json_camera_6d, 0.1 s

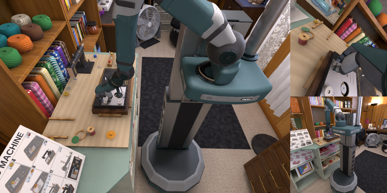R -205 23 826, -4 66 75, -98 -15 8, 7, tips 16 32 124, 15 63 126, 6 45 69. Base. Camera 1606, 2 -66 -75
{"arm": {"position": [-0.205, 0.023, 0.826], "rotation": [-0.170, 0.738, -0.654, -0.985, -0.155, 0.081], "gripper": 0.007, "thumb": [0.016, 0.032, 0.124], "index": [0.015, 0.063, 0.126], "middle": [0.006, 0.045, 0.069]}, "base": [0.000, 0.000, 0.000]}

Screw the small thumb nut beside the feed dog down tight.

{"arm": {"position": [-0.204, 0.023, 0.827], "rotation": [-0.172, 0.739, -0.652, -0.984, -0.156, 0.083], "gripper": 0.013, "thumb": [0.017, 0.028, 0.124], "index": [0.015, 0.067, 0.126], "middle": [0.006, 0.045, 0.068]}, "base": [0.000, 0.000, 0.000]}
